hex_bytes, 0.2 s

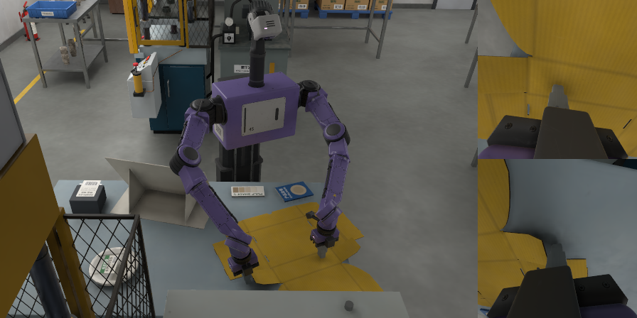R 47 1206 1002, 16 98 7, -91 18 -38, 0. L 334 1205 1126, 0 100 1, -92 1 -38, 0. Base. Camera 2047, 1 56 83, 100 -1 0

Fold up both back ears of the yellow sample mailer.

802801804800800800FFF8027356A8800800800FED800800800
